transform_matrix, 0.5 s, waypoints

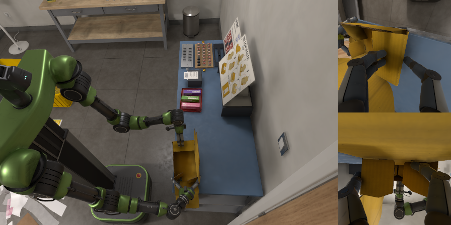R 595 -43 830, 1 90 -44, -99 -6 -13, 126, tips 0 -79 142, 12 42 147, -12 92 137. L 557 172 884, 7 -50 -86, -6 86 -51, 37, tips 0 28 146, 12 -26 147, -12 -26 147. Base. Camera 620 -424 2155, -10 54 -83, 100 4 -9
right matrix: 0.145 -0.989 0.009 0.595 -0.440 -0.057 0.896 -0.043 -0.886 -0.134 -0.443 0.830; gripper: 0.126; thumb: 0.000 -0.079 0.142; index: 0.012 0.042 0.147; middle: -0.012 0.092 0.137
left matrix: -0.996 -0.062 0.069 0.557 -0.088 0.860 -0.503 0.172 -0.028 -0.507 -0.862 0.884; gripper: 0.037; thumb: 0.000 0.028 0.146; index: 0.012 -0.026 0.147; middle: -0.012 -0.026 0.147
base: 0.000 0.000 0.000

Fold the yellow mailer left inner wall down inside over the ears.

right matrix: 0.170 -0.985 0.025 0.593 -0.451 -0.055 0.891 -0.040 -0.876 -0.163 -0.454 0.821; gripper: 0.112; thumb: 0.000 -0.071 0.144; index: 0.012 0.043 0.148; middle: -0.012 0.086 0.141
left matrix: -0.934 -0.059 0.353 0.559 -0.227 0.861 -0.455 0.148 -0.277 -0.504 -0.818 0.877; gripper: 0.060; thumb: 0.000 0.039 0.145; index: 0.012 -0.038 0.147; middle: -0.012 -0.037 0.147
